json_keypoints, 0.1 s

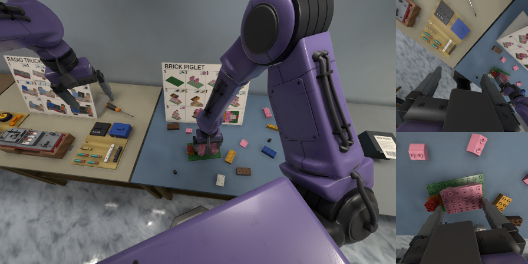R 397 -188 66, 0 0 -100, -27 -96 0, 94. L 561 146 340, 0 0 -100, 0 -100 0, 94. Base. Camera 115 -27 695, 50 -21 -84, -38 -92 0
{"right": {"points": [396.3, -188.0, 185.5, 412.3, -133.2, 65.6, 381.2, -242.9, 65.5]}, "left": {"points": [560.6, 145.5, 459.7, 560.6, 88.6, 339.7, 560.5, 202.6, 339.7]}, "base": [0.0, 0.0, 0.000]}

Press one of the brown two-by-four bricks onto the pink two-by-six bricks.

{"right": {"points": [441.0, -165.2, 205.0, 457.3, -110.6, 85.0, 425.4, -220.0, 85.0]}, "left": {"points": [560.2, 145.6, 459.7, 560.3, 88.6, 339.7, 560.2, 202.6, 339.7]}}
